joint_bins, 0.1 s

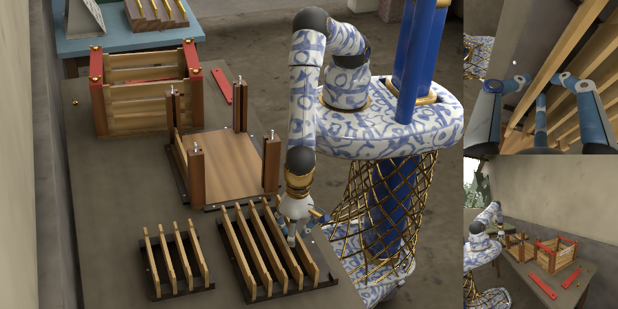R joints -40 51 17 97 -24 36 70, 357 390 828, 0 0 -100, 100 1 0, 36, tips 0 -26 146, 23 13 147, -22 13 146. Torso joints 579. Base. Camera 818 1474 1953, -21 -78 -59, -97 26 0

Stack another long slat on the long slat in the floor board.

128 128 128 128 128 128 128 61 128 129 128 127 127 128 129 127 128 128 128 128 128
